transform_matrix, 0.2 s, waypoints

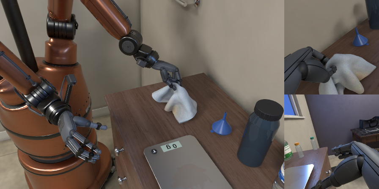R 501 -277 995, 86 29 -42, 38 -91 17, 81, tips 13 -10 103, 18 89 104, 3 90 105, -11 90 102. L 572 69 935, 34 -26 -90, -81 -57 -14, 0, tips 14 -47 99, 13 -58 106, 5 -38 53, -9 -36 47. Camera 768 -603 1442, -34 72 -61, 91 42 -1
right matrix: 0.333 0.383 0.862 0.501 0.305 -0.909 0.286 -0.277 0.892 0.167 -0.419 0.995; gripper: 0.081; thumb: 0.013 -0.010 0.103; index: 0.018 0.089 0.104; middle: 0.003 0.090 0.105; ring: -0.011 0.090 0.102
left matrix: 0.479 -0.808 0.343 0.572 -0.779 -0.572 -0.257 0.069 0.404 -0.144 -0.903 0.935; gripper: 0.000; thumb: 0.014 -0.047 0.099; index: 0.013 -0.058 0.106; middle: 0.005 -0.038 0.053; ring: -0.009 -0.036 0.047

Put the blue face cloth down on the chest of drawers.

right matrix: 0.333 0.383 0.862 0.501 0.305 -0.909 0.286 -0.276 0.892 0.168 -0.419 0.995
left matrix: 0.489 -0.803 0.339 0.570 -0.775 -0.579 -0.253 0.071 0.399 -0.139 -0.906 0.910; thumb: 0.018 -0.068 0.083; index: 0.020 -0.020 0.084
